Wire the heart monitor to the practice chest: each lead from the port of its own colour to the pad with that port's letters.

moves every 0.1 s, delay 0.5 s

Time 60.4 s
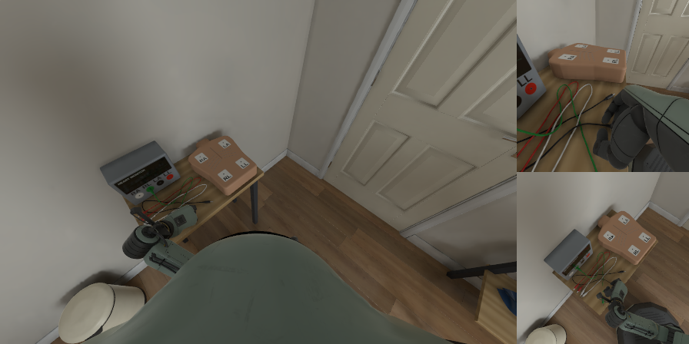C554 R418679321461587531579514560004t522540628i524573631m507552589r487548579e487666248

hold
hold
hold
hold
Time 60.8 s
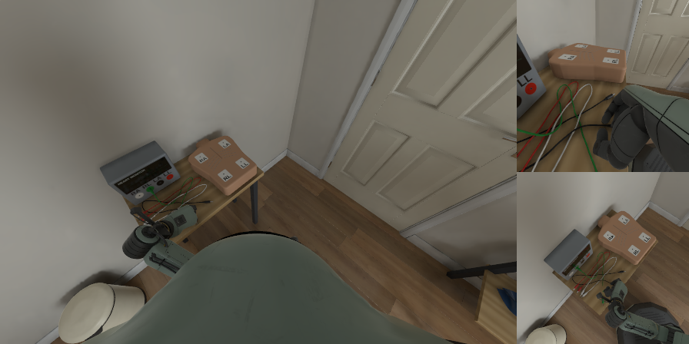C554 R418679321461587531579514560004t522540628i524573631m507552589r487548579e487666248

hold
R500499500
R500495500e501495500
R500489500e501489500
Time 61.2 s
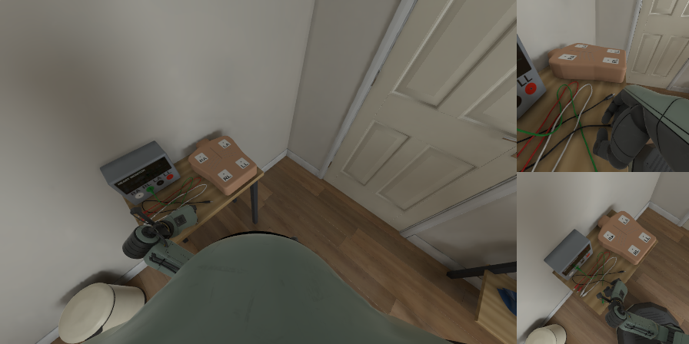C554 R418679321461587531579514560004t522540628i524573631m507552589r487548579e487666248

R500484500e501484500
R500480500e500481500
R500476500e499479501
R500475500e499479501
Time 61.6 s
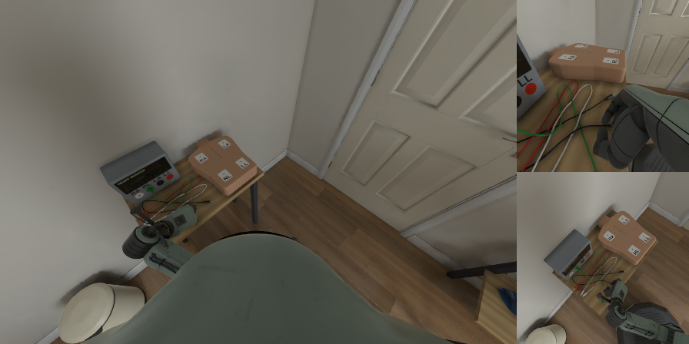C554 R418678321461587531579514560004t522540628i524573631m507552589r487548579e487666248

R500476500e499479501
R500479500e500480500
R500482500e501480500
R500482500e501480499
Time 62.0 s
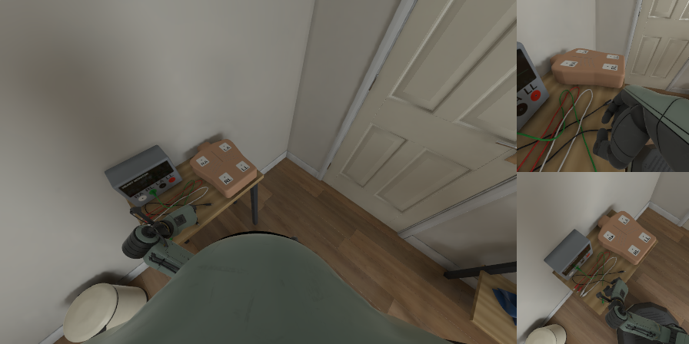C554 R418678321461587531579514560004t522540628i524573631m507552589r487548579e487667248

R500480500e501480500
R500479500e500480500
R500479500e500480500
R500479500e500480500
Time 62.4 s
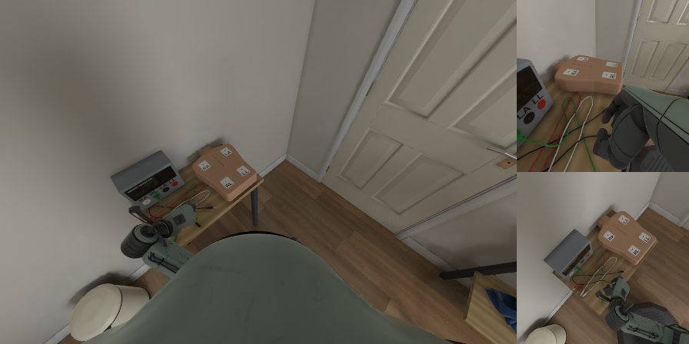C554 R418677321461587531579514560004t522540628i524573631m507552589r487548579e486667248

R500480500e501480500
R500480500e501480500
R500481500e501480500
R500481500e501480500
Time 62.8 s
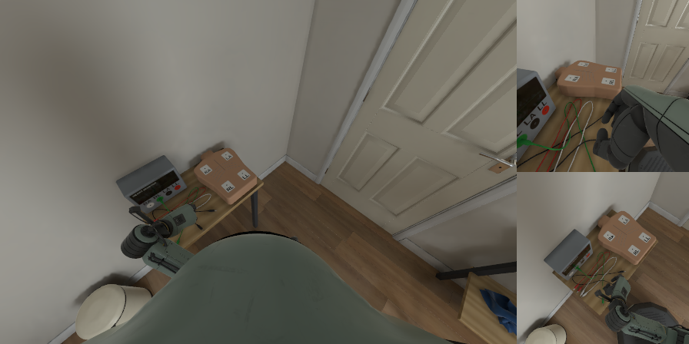C554 R418677321461587531579514560004t522540628i524573631m507552589r487548579e486667248

R500480500e501480500
R500481500e501480500
R500484500e503480499
R500490500e503484499
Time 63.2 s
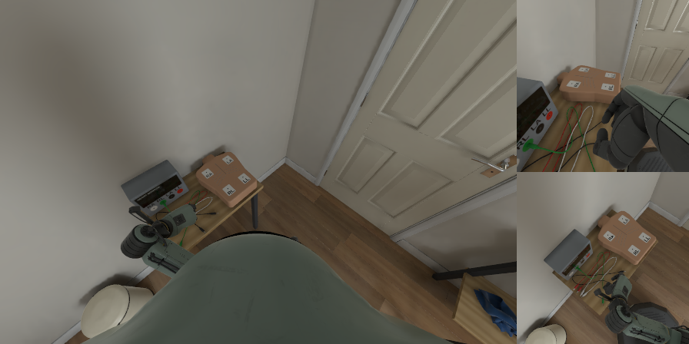C554 R418677321461587531579514560004t522540628i524573631m507552589r487548579e486667248

R500495500
hold
hold
hold
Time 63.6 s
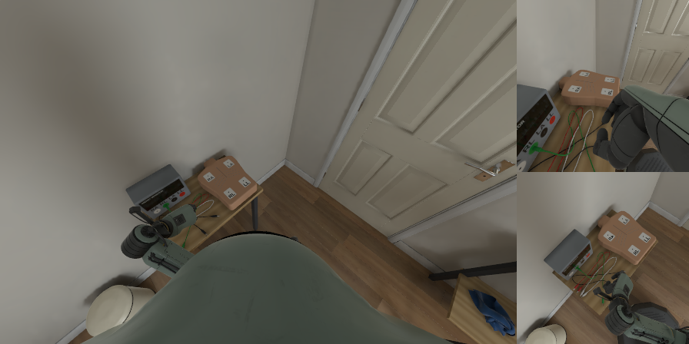C554 R418677321461587531579514560004t522540628i524573631m507552589r487548579e486667248

hold
R501503500501494500500
R502507501501487500500
R504510502502479500500
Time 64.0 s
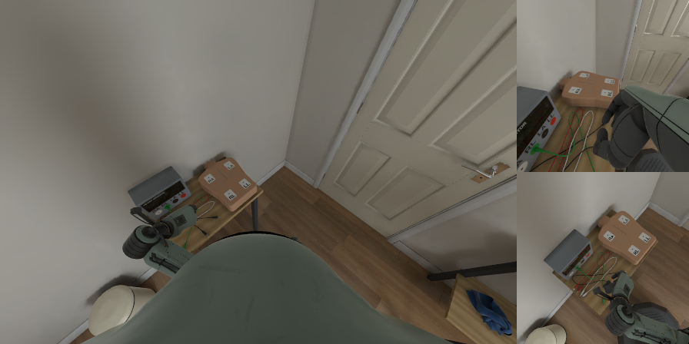C554 R418679321461587531579514560004t522540628i524573631m507552589r487548579e487666248

R505513502503474500500
R505515502503472500500
R504515502503472500500
R504515502504472500500
R504515503504473501500
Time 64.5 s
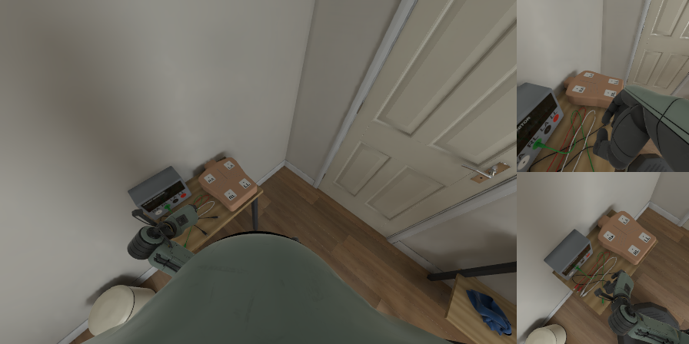C554 R418680321459587528572513568004t522540628i524573631m507552589r487548579e491666246

R504514503503475501500
R503513502503477500500
R503513502503477500500
R503513502502477500500
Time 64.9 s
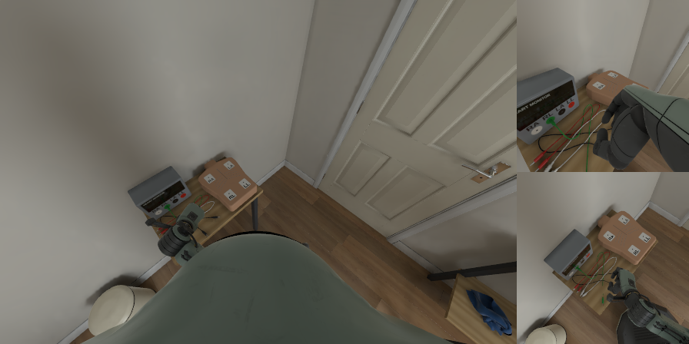C554 R419687321451586512539510592004t522540628i524573631m507552589r487548579e504666238

R502513503502478500500
R502513503503478500500
R502513502503477500500
R502513503503475500500
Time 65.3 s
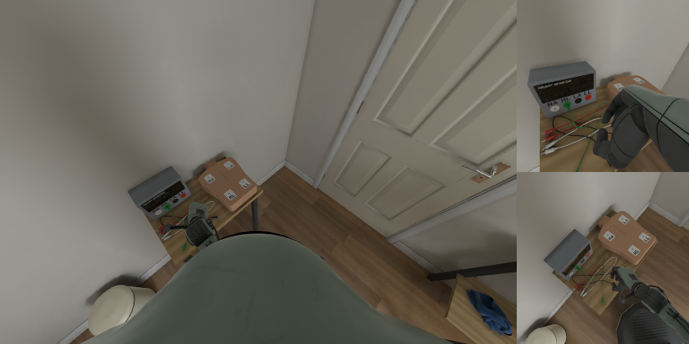C554 R420693321449586496500505600004t522540628i524573631m507552589r487548579e509666231

R502515502503473499500
R502515502503472499500
R501515503503472500500
R501515502503472500500
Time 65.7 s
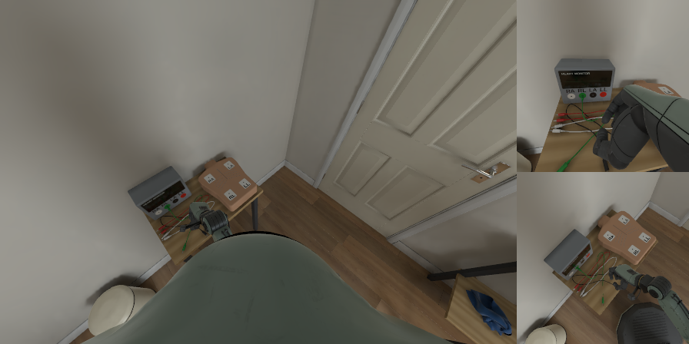C554 R422699322454587481466502594004t522540628i524573631m507552589r487548579e505666232

R501515501503472499500
R501514502503472499500
R500513502503472499500
R500513501503472499500
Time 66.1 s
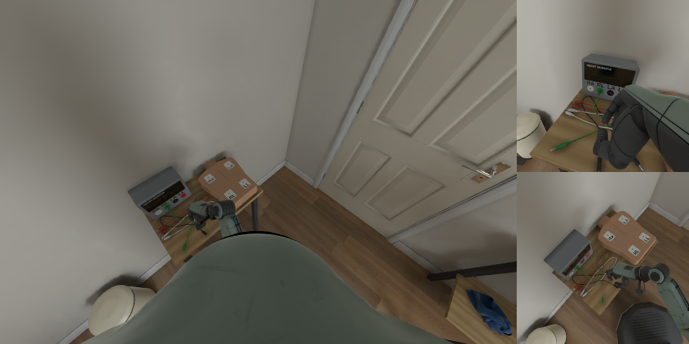C554 R423706322464588469431498573004t522540628i524573631m507552589r487548579e500667242

R500513500503472499500
R500513500503472499500
R499512500503472499500
R499511500503472500500
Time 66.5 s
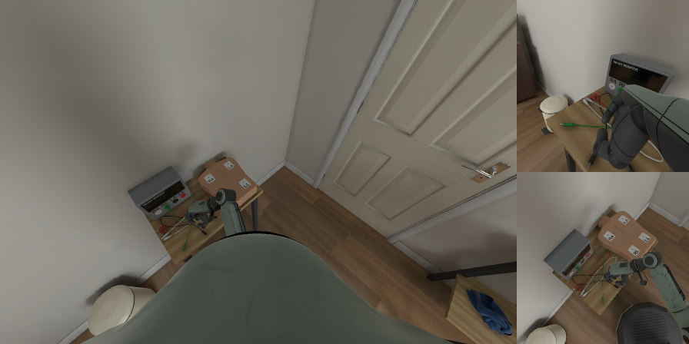C554 R424712322480590461407496536004t522540628i524573631m507552589r487548579e494665257

R499511500503472500500
R499510499503474499500
R499507499503477499500
R500505499502482500500
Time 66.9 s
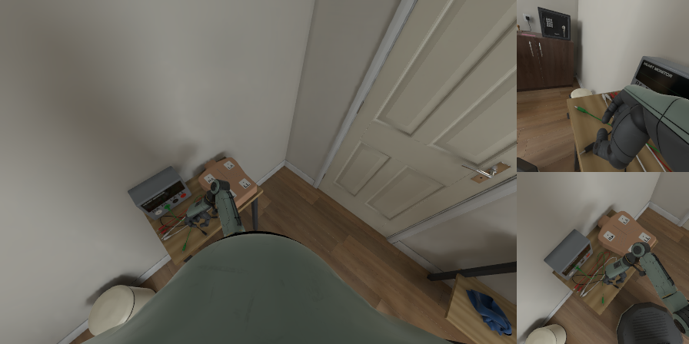C554 R425719322499592460400496493004t522540628i524573631m507552589r487548579e487661273

R500504500502487500500
R499503500501491500500
R499501500501495500500
R500501499501497500500
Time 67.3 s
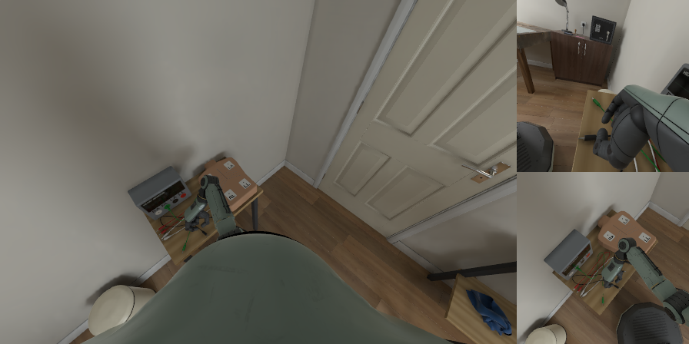C554 R425724322515593467412498452004t522540628i524573631m507552589r487548579e478654285

hold
hold
hold
R506508496500496499500
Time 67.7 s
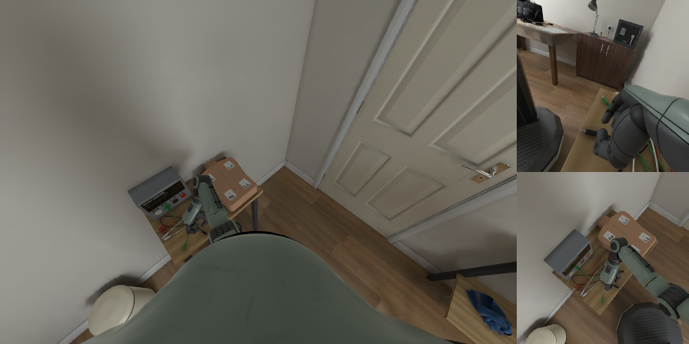C554 R425726323522594474425499434004t522540628i524573631m507552589r487548579e473650290

R510516492500493499500
R507517494500493499500
R502515499501493498500
R499512502502493498500
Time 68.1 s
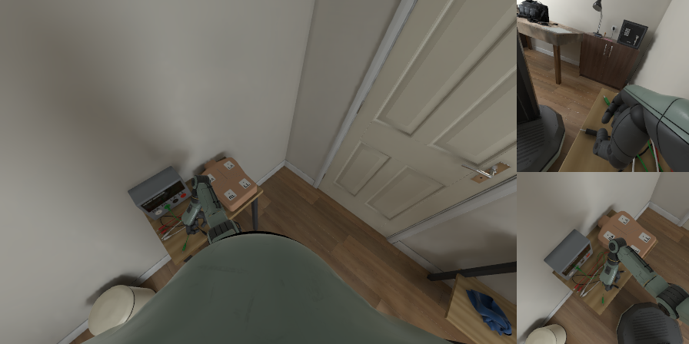C554 R425726323523594475427500432004t522540628i524573631m507552589r487548579e472650290

R499509502502494499500t500501501i500498500
R499504500501496500500t500505501i501495500
R499501498i501495500
R498500497t500504500i501495500
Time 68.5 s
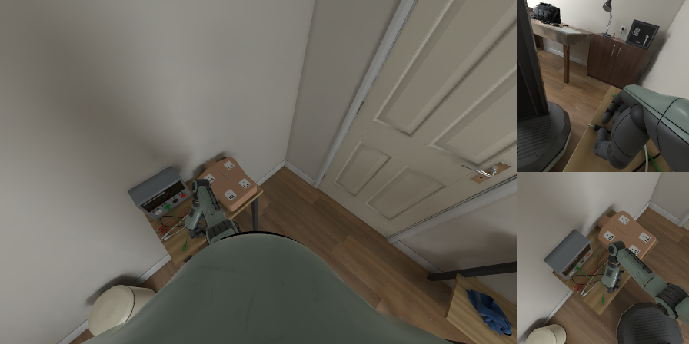C554 R428732320526594478434501425004t522540628i524573631m507552589r487548579e471650290

R498500497t501503498i501496498
Rt502513492i503487491m500500497r500501497
R500499500t503522486i504479485m501500496r500500496
R500496500t503519489i503482489
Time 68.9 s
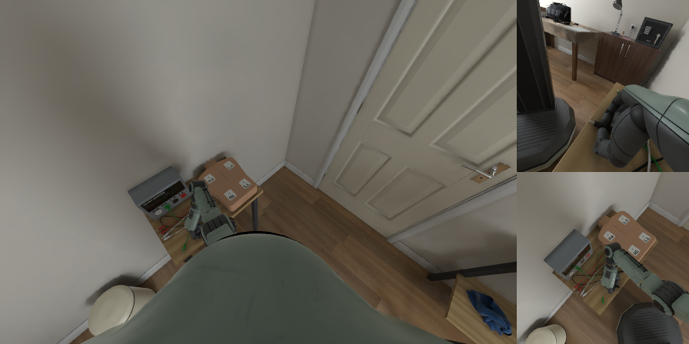C554 R428736321529594481440503420000t522542629i524570631m507552589r487548579e467646293

R500491500t502515492i501485492m500500496r500500497
R500484500t502511495i502489495m500500496r500500497
R500479500m500500496r500500497
R500485500t502512493i503488493m500500496r500501497
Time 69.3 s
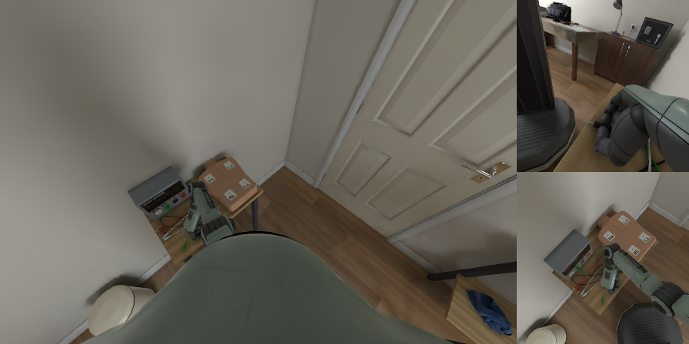C554 R427736320529594482440503420000t523544628i527568630m507552588r487549578e467647292

R501495499500500499500t502515491i502485491m500500496r500501497
R500500500t502514492i501486492r500501497
Rt502511494i501489494m500500497r500501497
Ri502489494m500501497r500501497
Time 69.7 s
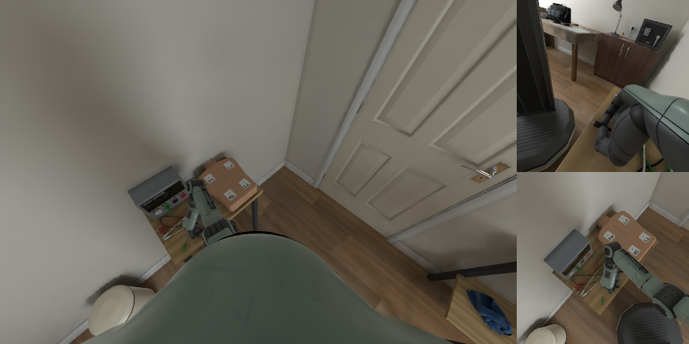C554 R427730320529594482440503420000t522545628i525568631m508553582r487549574e469649290

Rr500501498
Rm500501499r500502499
hold
R500499500500502500500
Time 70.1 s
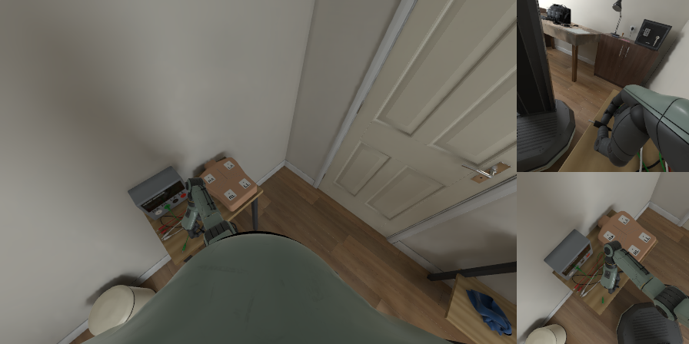C554 R427728320530594482440504420000t523545628i527568631m508553578r487550570e470650289

R500498501499507500500
R500497502499512500500
R499495503498519500500
R499494503498525499500
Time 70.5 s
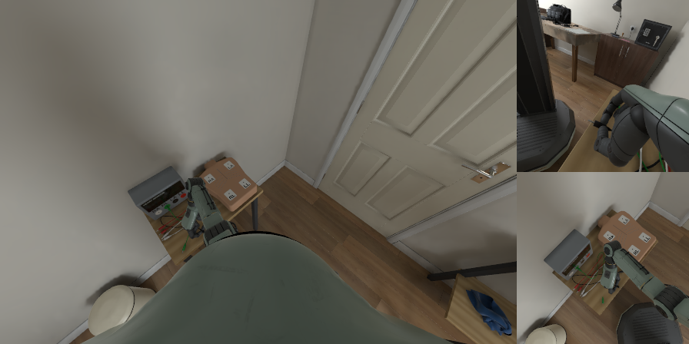C554 R427728320530594482440504420000t522544628i526568631m508554575r487552567e469650289

R497494505498527499500t502512493i501488493
R496495506497527499500t503515492i502486492
R495495507497527499500t503517490i502483490
R493496508498527499500t503520489i502481488
